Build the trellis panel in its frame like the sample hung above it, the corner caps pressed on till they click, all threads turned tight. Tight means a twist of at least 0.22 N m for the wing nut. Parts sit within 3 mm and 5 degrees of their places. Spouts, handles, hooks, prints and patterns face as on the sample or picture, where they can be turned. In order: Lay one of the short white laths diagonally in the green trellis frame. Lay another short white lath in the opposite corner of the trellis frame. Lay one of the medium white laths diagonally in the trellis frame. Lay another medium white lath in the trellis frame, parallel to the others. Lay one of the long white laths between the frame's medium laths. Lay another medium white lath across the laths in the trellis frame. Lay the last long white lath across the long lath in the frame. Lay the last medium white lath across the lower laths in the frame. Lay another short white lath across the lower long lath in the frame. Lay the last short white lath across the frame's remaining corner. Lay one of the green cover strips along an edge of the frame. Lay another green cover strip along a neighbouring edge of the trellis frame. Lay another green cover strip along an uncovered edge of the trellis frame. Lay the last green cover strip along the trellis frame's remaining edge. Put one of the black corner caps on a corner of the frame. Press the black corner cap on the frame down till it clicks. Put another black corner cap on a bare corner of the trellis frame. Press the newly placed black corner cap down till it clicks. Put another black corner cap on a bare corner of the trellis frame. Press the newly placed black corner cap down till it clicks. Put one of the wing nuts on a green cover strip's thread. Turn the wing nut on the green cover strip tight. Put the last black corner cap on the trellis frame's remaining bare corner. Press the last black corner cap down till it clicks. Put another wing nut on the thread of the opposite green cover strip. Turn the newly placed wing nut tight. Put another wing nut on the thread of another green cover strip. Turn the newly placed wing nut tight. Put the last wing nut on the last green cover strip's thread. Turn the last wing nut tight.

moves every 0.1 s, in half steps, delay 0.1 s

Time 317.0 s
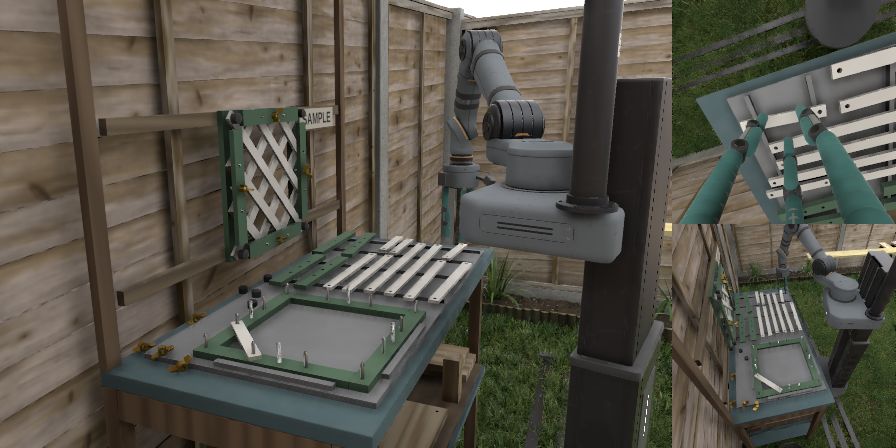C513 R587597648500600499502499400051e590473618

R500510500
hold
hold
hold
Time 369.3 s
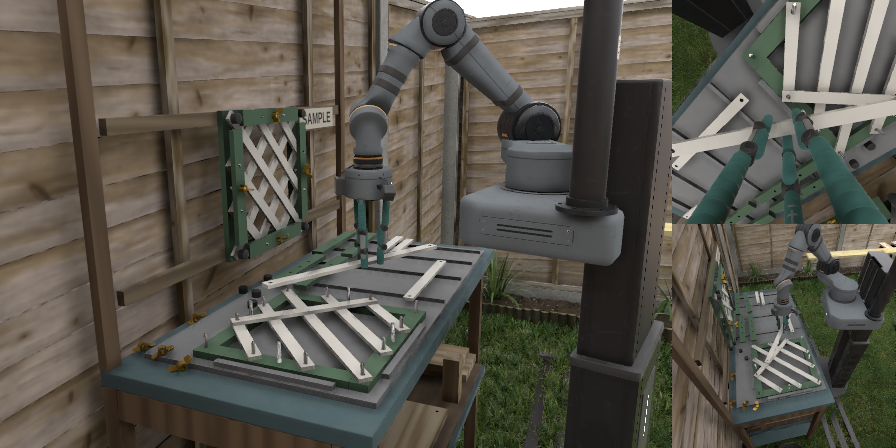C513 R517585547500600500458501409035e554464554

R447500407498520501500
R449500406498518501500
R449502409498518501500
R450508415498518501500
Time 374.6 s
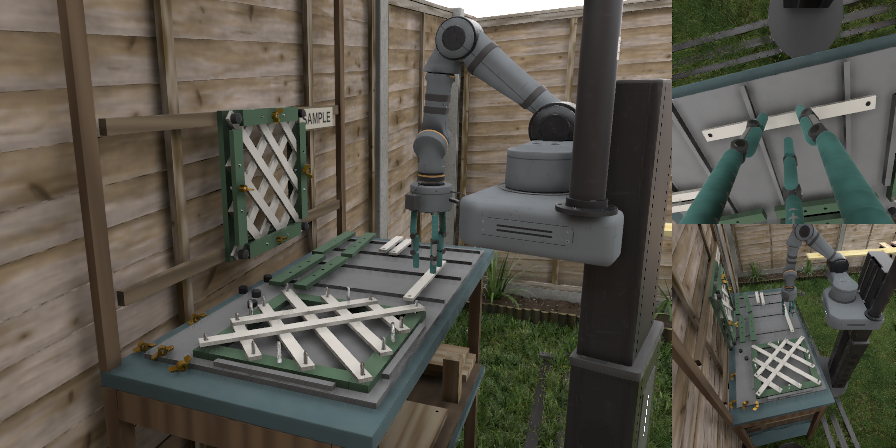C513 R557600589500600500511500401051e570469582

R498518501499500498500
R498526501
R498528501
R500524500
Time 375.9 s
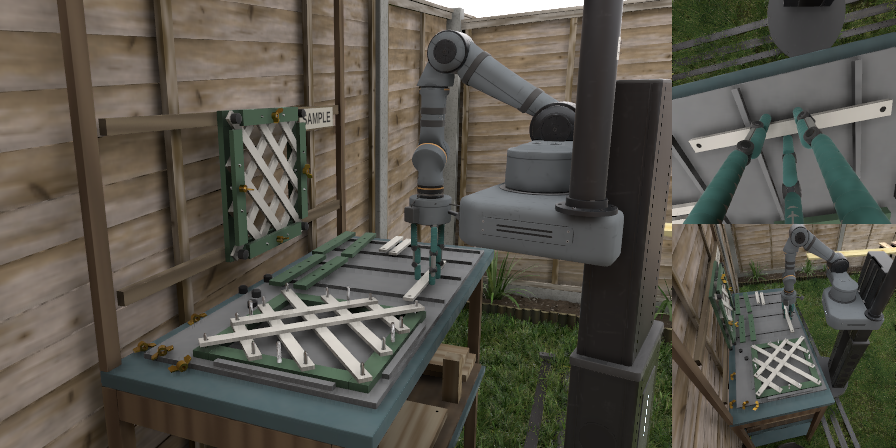C513 R557608589501600500511500401037e566476584

hold
hold
hold
hold
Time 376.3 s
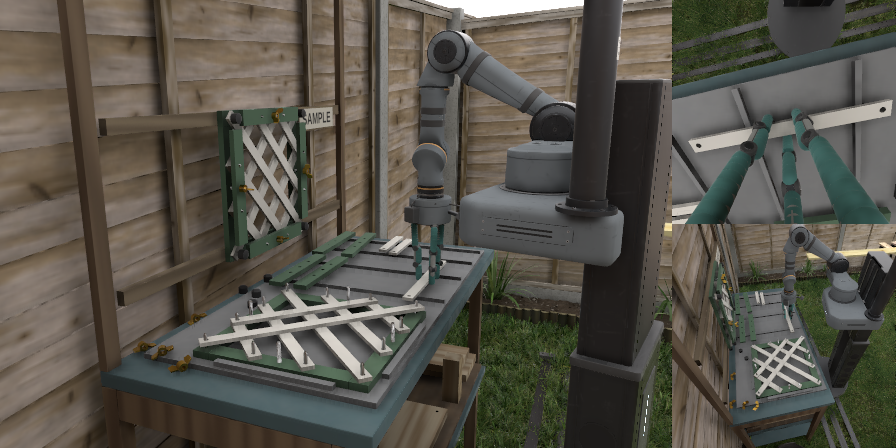C513 R557608589501600500511500401035e566476584

hold
R500488500
R500472500
R499450498
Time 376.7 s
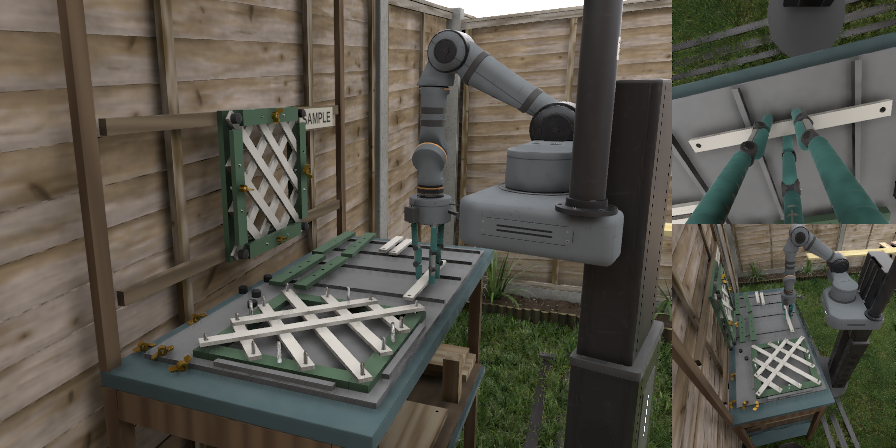C513 R557607589501600500511500401035e567475584

R496432495
R488428477500506500500
R473436456500510500500
R459458433499516498500
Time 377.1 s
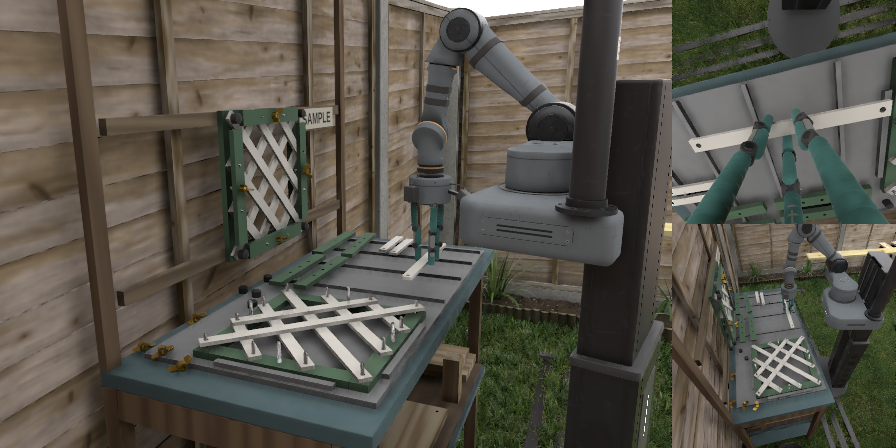C513 R556593587500600500509500400035e573463578

R448482419499520498500e485498439
R445496411499520498500e480510438
R446500408498520501500
R444502410497522502500
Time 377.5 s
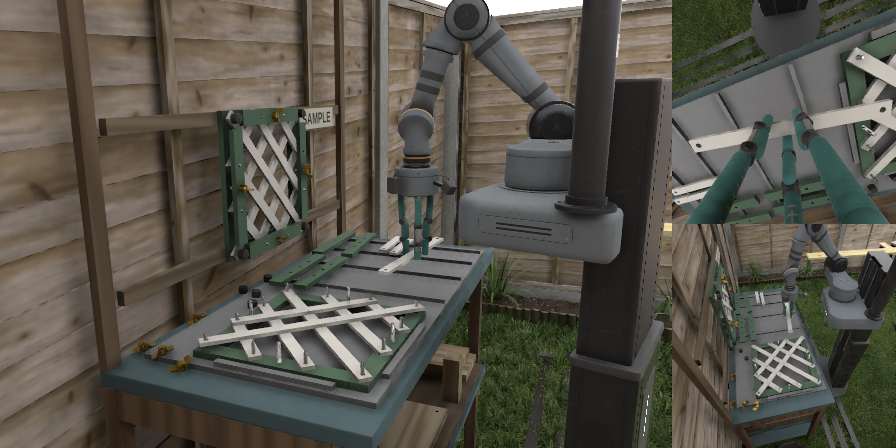C513 R546587571501600501495501400035e570460565

R443502411498522501500
R444502410498520501500
R446500408498520501500
R445500411498522501500
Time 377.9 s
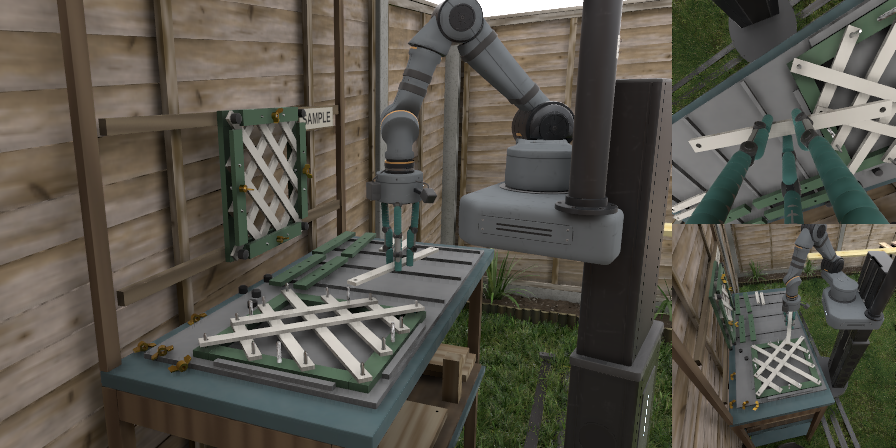C513 R534588551501600501479501402035e562462554

R444500412498522501500
R444502412498520501500e469522454
R445500411498520501500e471526454
R445500411500520503500
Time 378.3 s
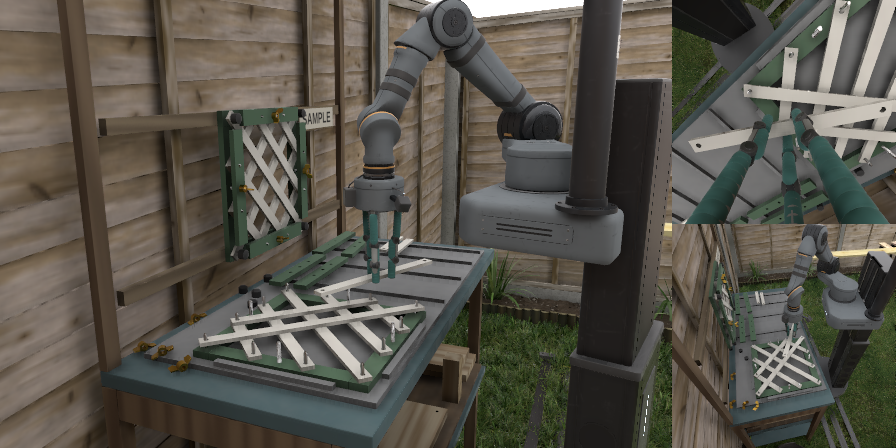C513 R521588531501600500463501407035e554466543

R444500412500520503500
R444500412498520501500
R444500412498522501500
R448502414500520503500
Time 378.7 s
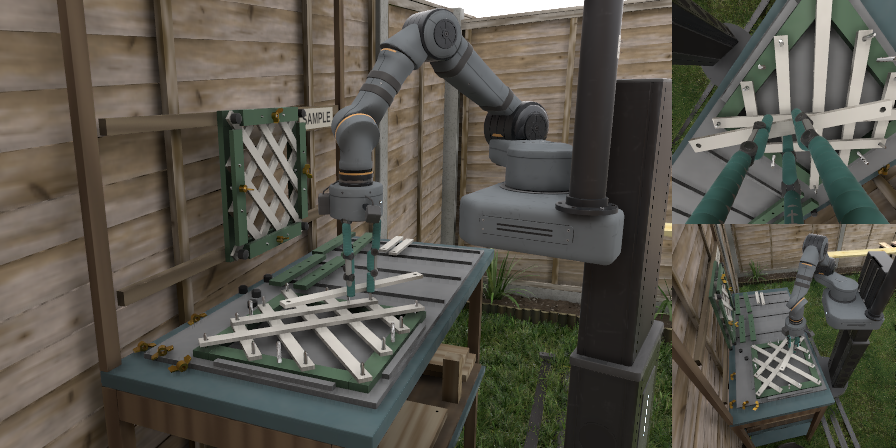C513 R509588512501600500449501414035e545472532

R451506422500518503500
R466524446498512501500
R484540475498506501500
R495538494
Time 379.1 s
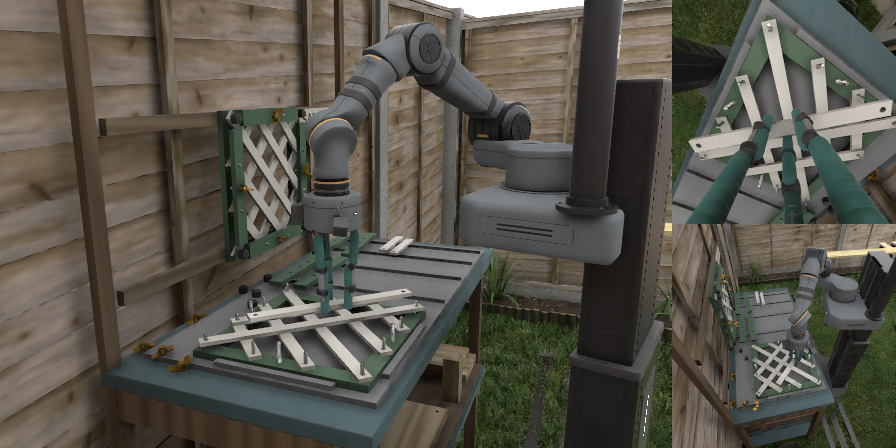C513 R499590496501600501438501422035e536479522

R500526500
R501514502
hold
hold
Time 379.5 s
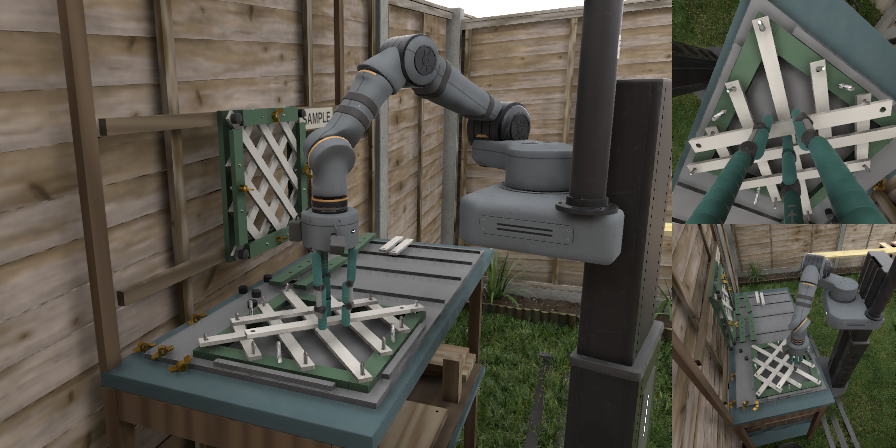C513 R499597495500600500437500422035e534484521

hold
R500506500
R499512498
R499516498
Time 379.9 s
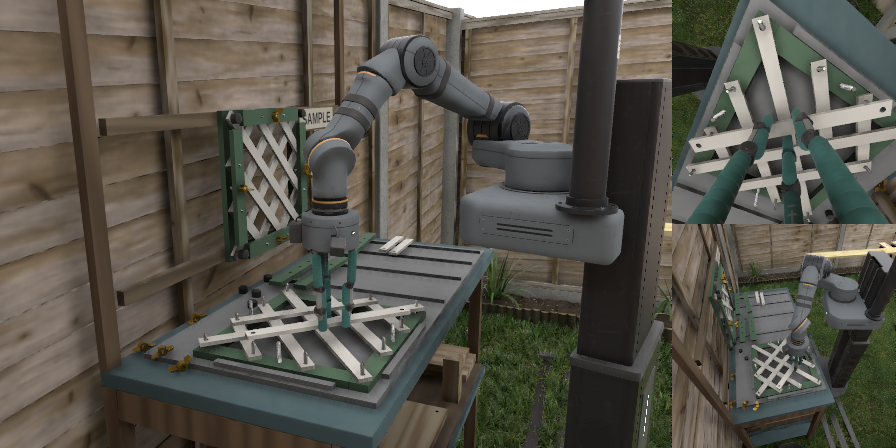C513 R499598495500600500437500422035e534484521

R500514500
R500518500
R500522500
R500522500
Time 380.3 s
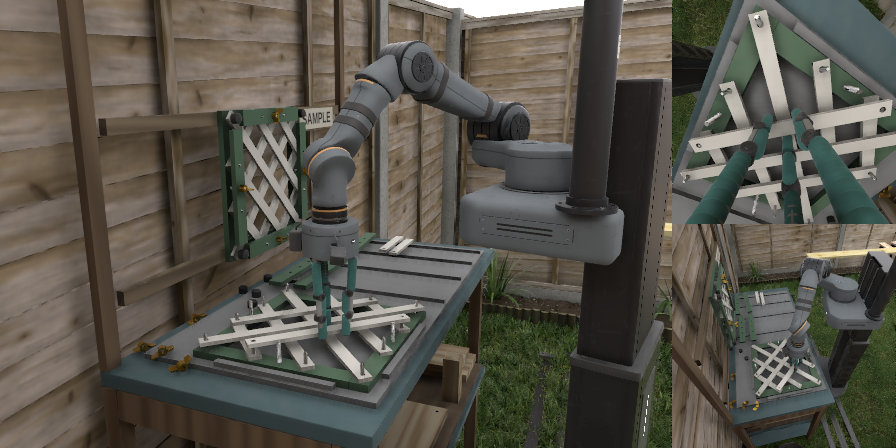C513 R499602495500600500437500422035e533487520

R500518500500500500513
hold
hold
hold
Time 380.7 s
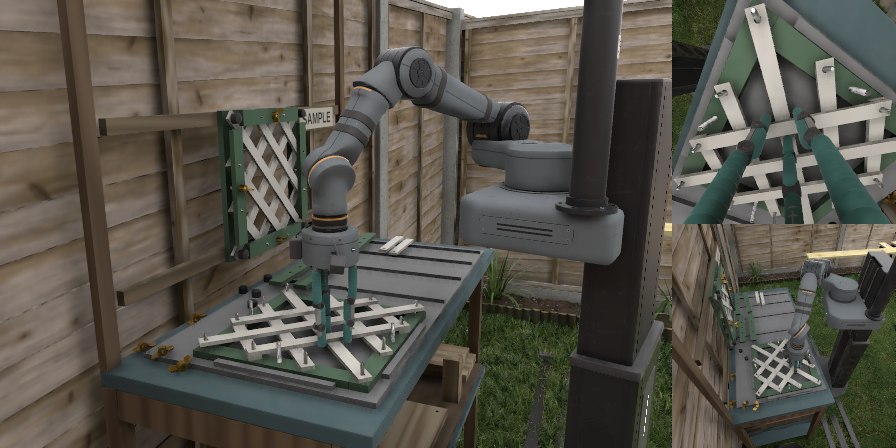C513 R499604495500600500437500422044e532489519

hold
hold
R500488500
R500472503
R503452515500506500500e519468519
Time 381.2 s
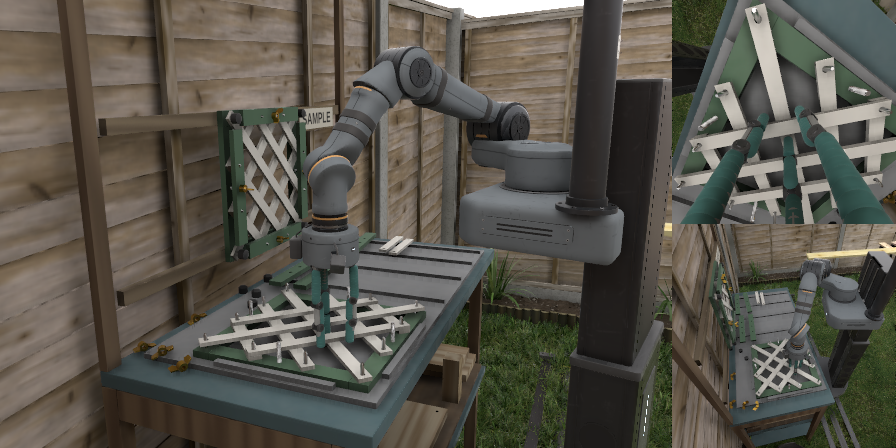C513 R499603495500600500437500422048e533488519

R509442533500514500500e528460532
R516454555500526500500
R520474572502534499500
R519490580502536499500
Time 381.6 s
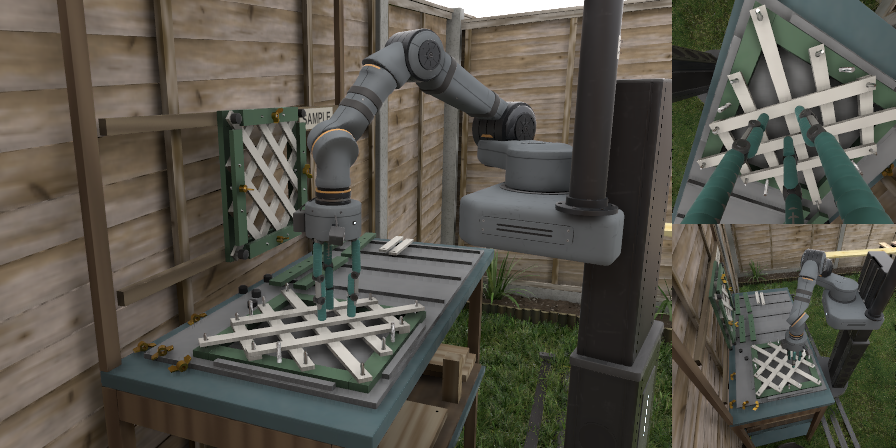C513 R500593502500600500429500429048e538480526

R519498580500536500500
R520500579500536500500
R520500579502536499500
R520500579502536499500
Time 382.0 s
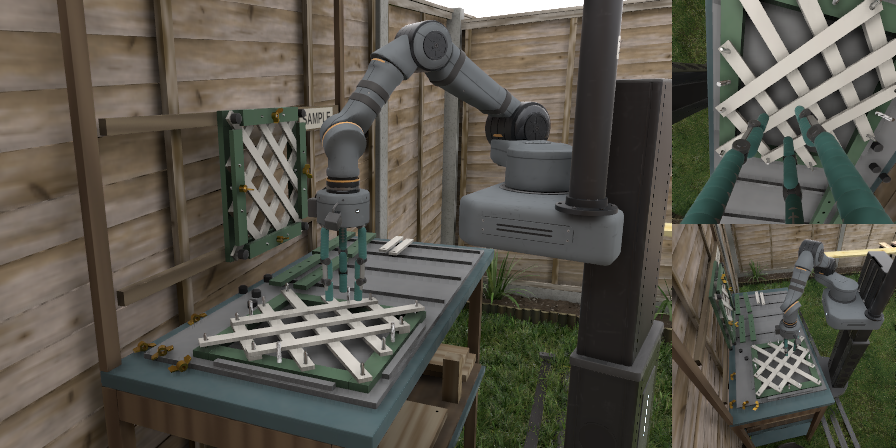C513 R505592519499600500412499452048e543476536

R520500579500536500500
R520500579500536500500
R520500579502536499500
R520500579502536499500
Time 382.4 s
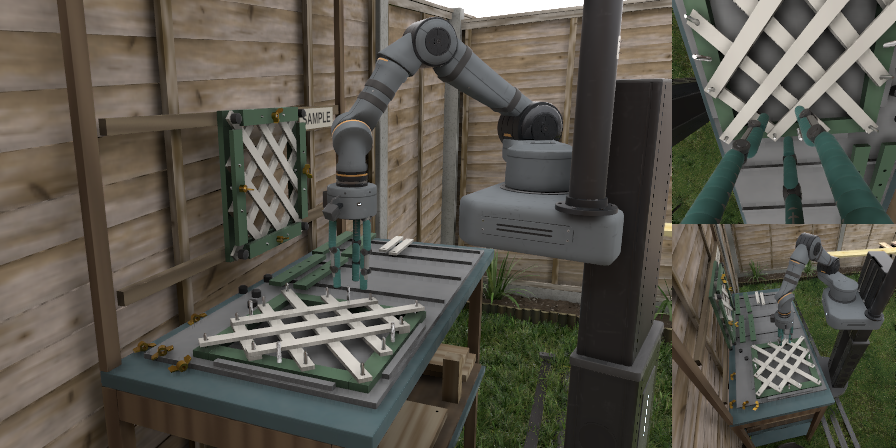C513 R509591537500600500403500478048e548474546

R520500579500536500500e525502544
R522500581500536500500
R522500578500536500500
R520500579500536500500
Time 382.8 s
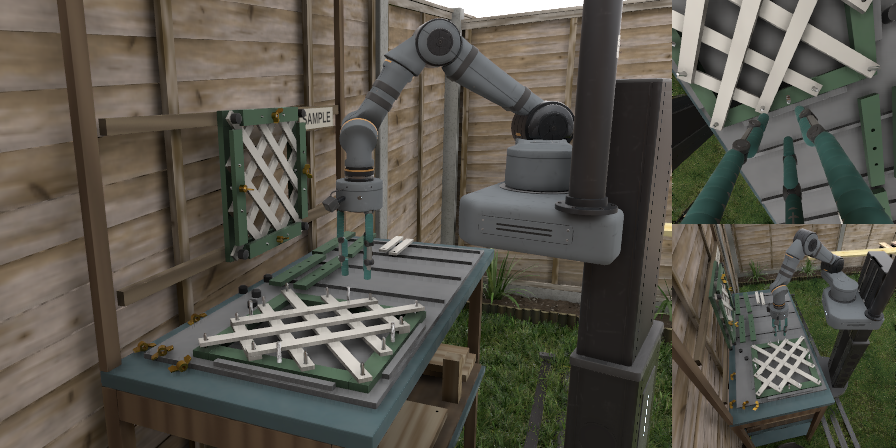C513 R514591554500600500400500506048e553473556

R519500580502536499500
R520500579502536499500
R520500579500536500500
R520500579501536502500
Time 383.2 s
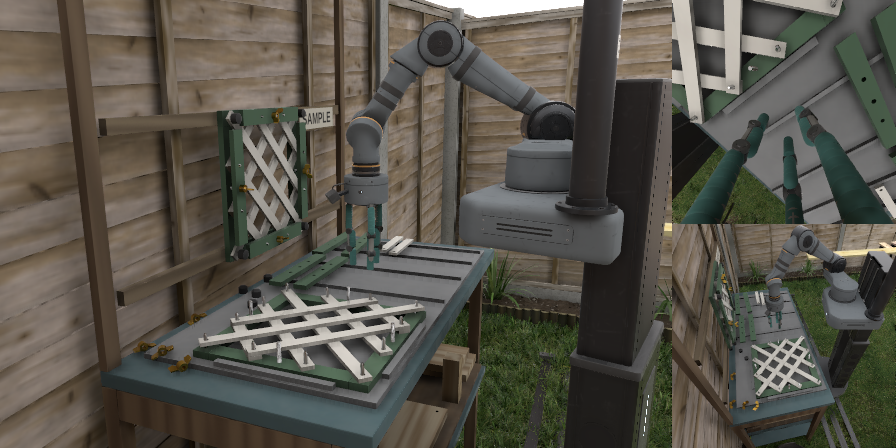C513 R518591572500600500406500533048e557473566

R519500577503536500500
R520500579502536499500
R520500579500536500503
R520500579500536500503
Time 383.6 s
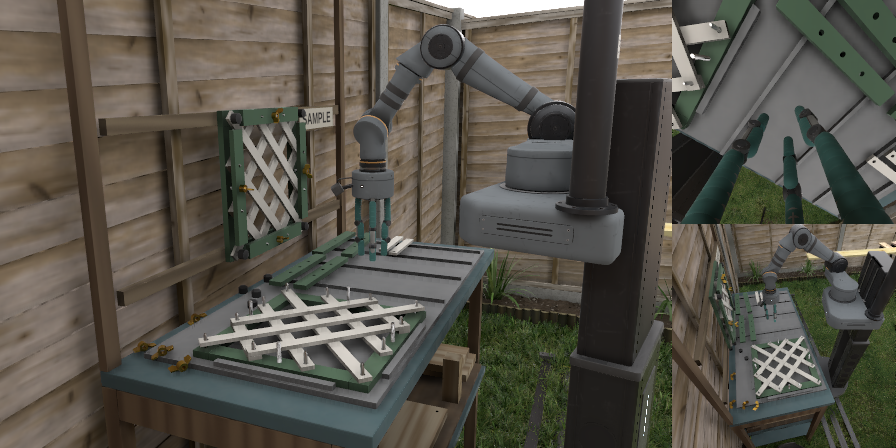C513 R523591589500600500418500558048e561474576

R520500579502536499500e521514542
R520500579503536500500
R520500579503536500500
R520500579500536500500
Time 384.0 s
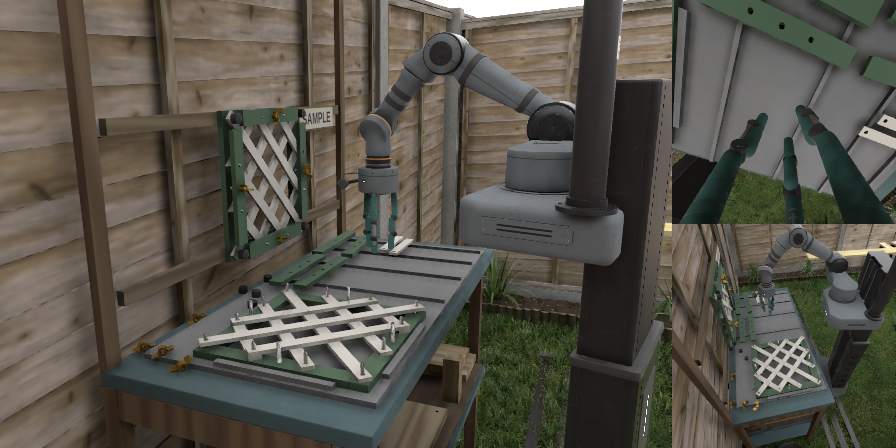C513 R528592607500600500438500578051e565477586

R520500579500536500500
R519500577502536499500
R519500577503536500500
R520500579501536502500
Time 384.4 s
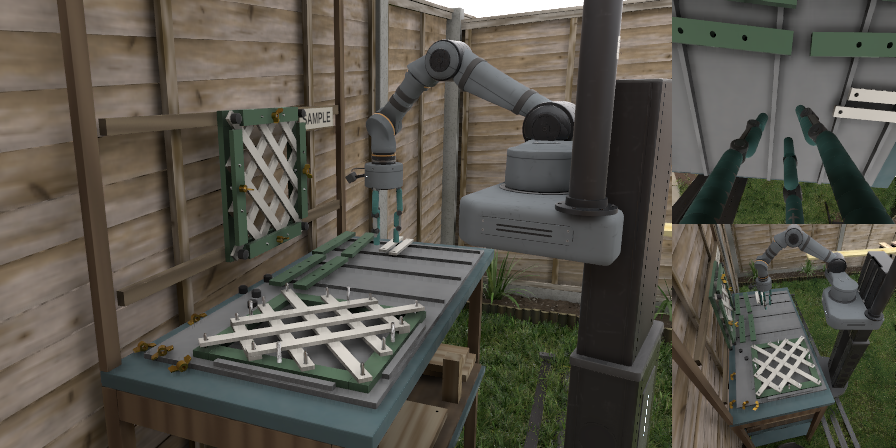C513 R532591624500600499462501592051e567480596

R519502577500534500500
R515520561502526499500
R508536539503516500500
R503536518503508500500
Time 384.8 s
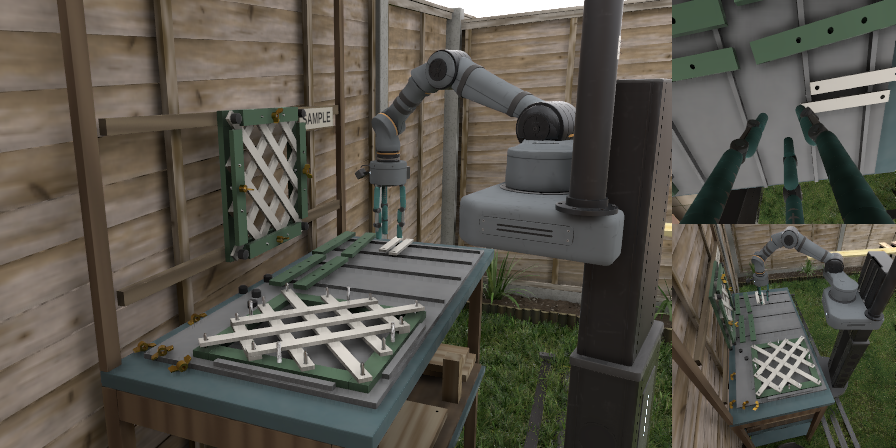C513 R536593640500600499486501599051e569485605

R501528504e501524502
R500516500
hold
R500500500
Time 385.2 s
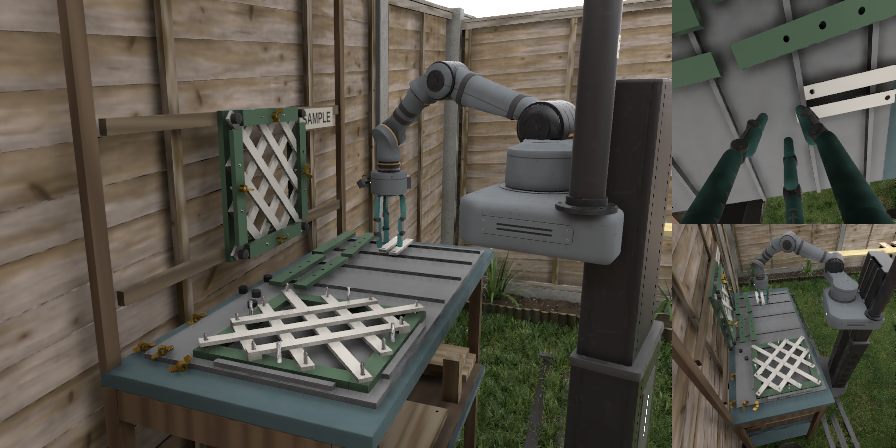C513 R537599642500600500489500599051e569491607

hold
hold
R500510500
R498522501
R497530500498500501500
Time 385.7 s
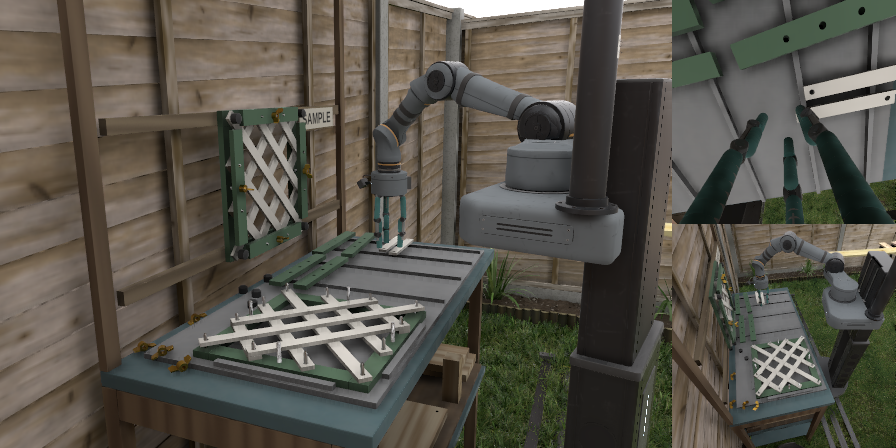C513 R537601642500600500489500599051e568492608

R499532498
R506524498
R511514495
R515504494
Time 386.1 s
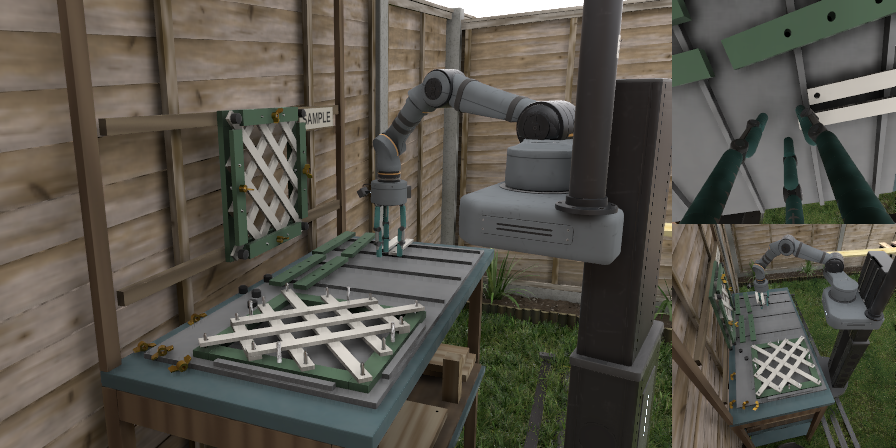C513 R537607642500600499489500599051e568495609

R517500493
R517500493
R514500495
hold
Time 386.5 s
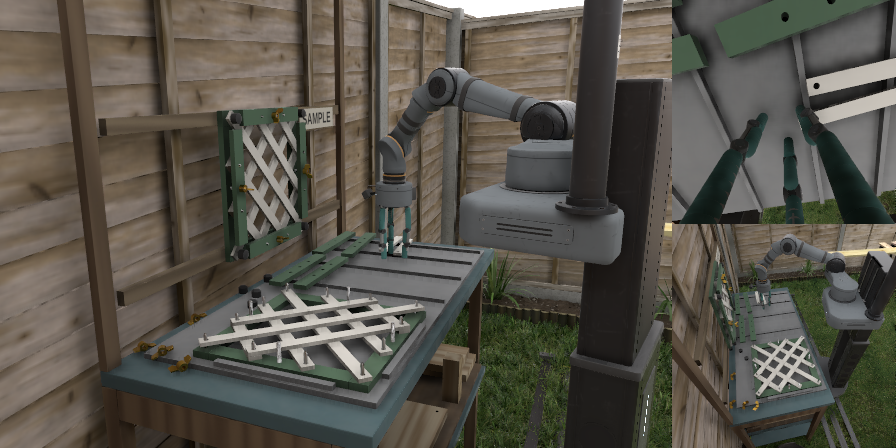C513 R540607641499600500489500599051e570494608

R502500499
hold
hold
R497488502
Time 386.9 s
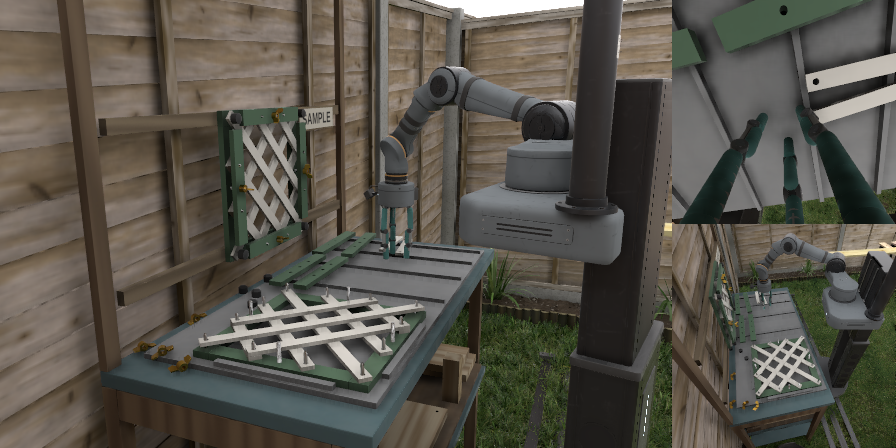C513 R541607640499600500489500599051e571494608

R492476503500502500500
R494466505500508500500
R497462507500516500500
R502474506500526500500
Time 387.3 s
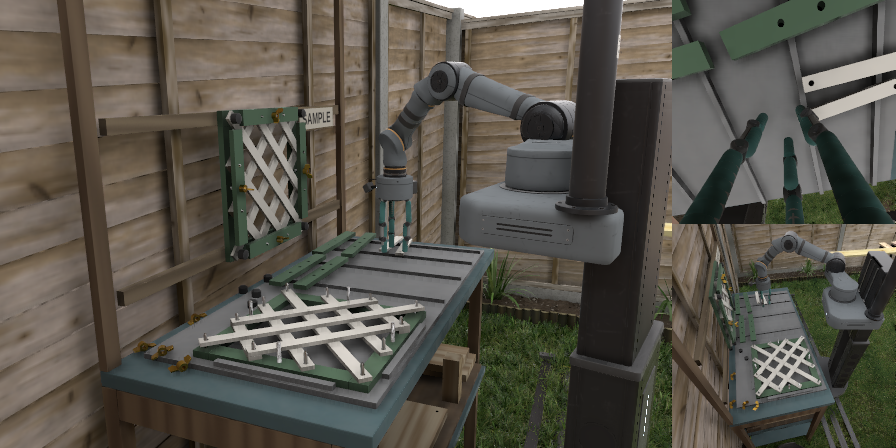C513 R540601641499600500494500600051e571491607

R503490508500534500500
R506500508499538498500
R504502509499538498500
R504500509500536500500
